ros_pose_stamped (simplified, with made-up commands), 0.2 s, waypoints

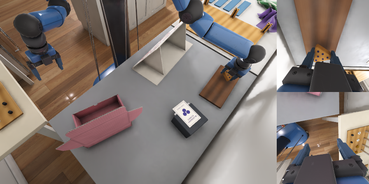R 448 -149 190, 18 -13 -98, 83 -52 22, 94. L 204 730 53, -22 5 -97, -58 -81 9, 52. Base. Camera 764 327 748, -46 -9 -89, -19 98 0
right_pose: {position: {x: 0.4483, y: -0.1493, z: 0.1905}, orientation: {x: 0.870, y: 0.482, z: 0.047, w: 0.099}}
right_gripper: {position: 0.0937}
left_pose: {position: {x: 0.2038, y: 0.7302, z: 0.0535}, orientation: {x: 0.943, y: -0.311, z: -0.113, w: 0.012}}
left_gripper: {position: 0.0520}
base: {forward: 0.0000, left: 0.0000, turn_left: 0.000}

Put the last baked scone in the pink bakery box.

right_pose: {position: {x: 0.4491, y: -0.1500, z: 0.1900}, orientation: {x: 0.870, y: 0.482, z: 0.047, w: 0.098}}
left_pose: {position: {x: 0.2486, y: 0.6998, z: 0.0756}, orientation: {x: 0.932, y: -0.312, z: -0.184, w: 0.020}}
left_gripper: {position: 0.0490}
